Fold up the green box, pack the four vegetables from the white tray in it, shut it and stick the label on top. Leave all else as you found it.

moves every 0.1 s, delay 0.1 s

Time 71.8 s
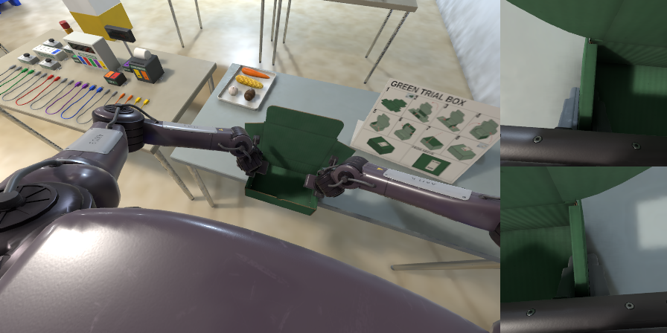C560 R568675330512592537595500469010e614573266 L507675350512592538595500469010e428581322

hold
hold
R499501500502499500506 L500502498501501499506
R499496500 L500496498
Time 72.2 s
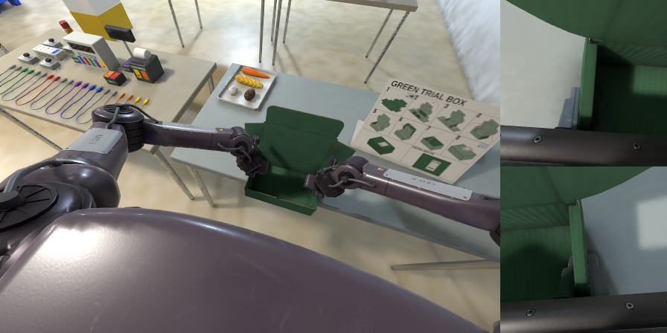C560 R568675329512592537595500469010e614573265 L507675350512592538595500469010e428581321

R499486500e504492499 L500487499e497493502
R499476499e505488499 L501476499e497489504
R499471498e505487499 L501471497
R499470498e504488499 L501470497
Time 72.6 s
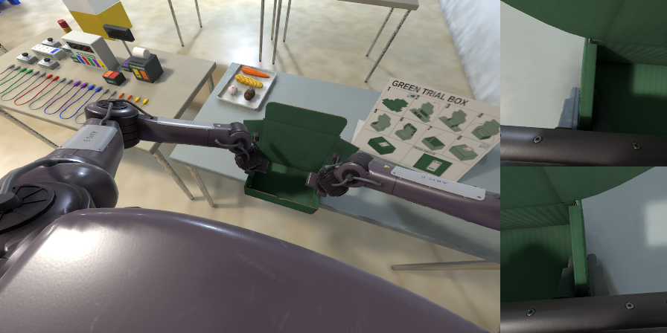C560 R567668328513591539595500470010e615570263 L507668348513591539595500469010e426578321

R499471499e504488499 L501471499
R499474500 L501473499
R499480500 L501480499
R499488499 L501487498
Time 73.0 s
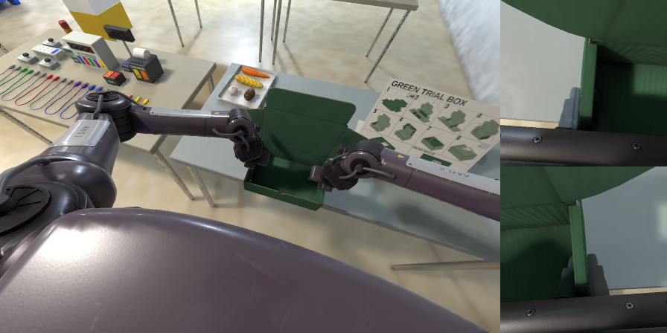C560 R567658328512591539595500470010e617565262 L507658349513591539595500469010e425574322

R499493499
hold
hold
hold
L500499498 B501502497
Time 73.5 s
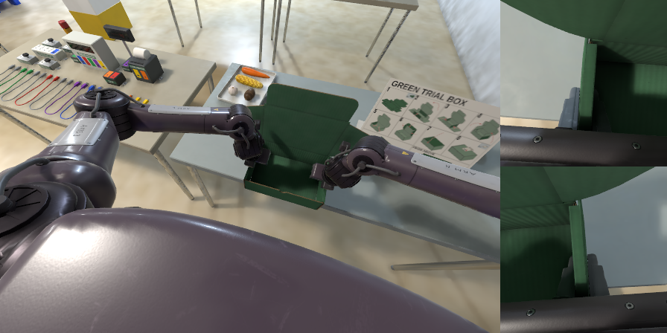C560 R567654328512591539595500470010e617564262 L507655348513591539595500469010e425573322

B505506490
L500499499 B510513478
B516520467
B521527456
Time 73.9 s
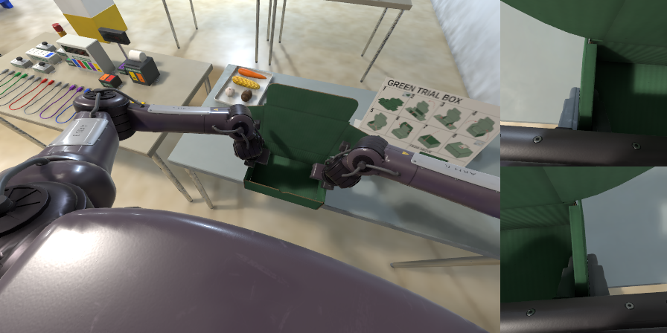C560 R567654329512591539595500470010e617564263 L507654349513591539595500469010e424573324

B526532447
B530536439
B533539433
B535541429
